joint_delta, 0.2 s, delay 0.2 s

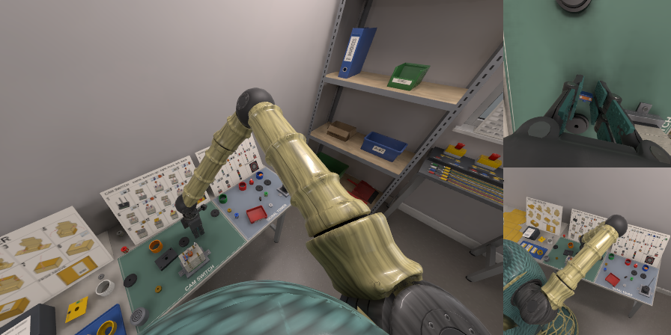R joints 105 2 37 102 -80 -36 -19, 625 74 25, -1 0 -100, -96 -28 1, 23. Torso joints 742. Base. Camera 129 -30 838, 70 -27 -66, -36 -93 0

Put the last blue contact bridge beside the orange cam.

R556520528548529471491491 B500500500
